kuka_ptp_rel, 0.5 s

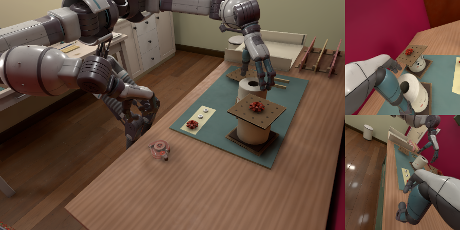R joints 109 99 -83 120 113 -54 -43, 520 -454 902, 0 0 -100, 57 82 0, 18, tips 24 31 133, 25 85 135, 9 54 93. L joints 111 21 -74 88 65 -61 20, 837 -135 949, 6 -6 -100, -69 71 -8, 119, tips 22 15 151, 30 -132 152, 6 -131 154. Torso joints 359. Base. Camera 951 -938 1396, -42 67 -61, 88 47 -9

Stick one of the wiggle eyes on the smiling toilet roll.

R: PTP_REL {A1 0.01, A2 -0.03, A3 0.03, A4 0.02, A5 -0.02, A6 0.00, A7 0.06}
R: GRIP(17.9)
L: PTP_REL {A1 0.48, A2 -0.07, A3 0.17, A4 -0.02, A5 0.38, A6 -0.39, A7 0.00}
L: SET_thumb({thumb_x 0.4, thumb_y -1.6, thumb_z 0.6})
L: SET_middle({middle_x 0.0, middle_y 1.1, middle_z 0.5})
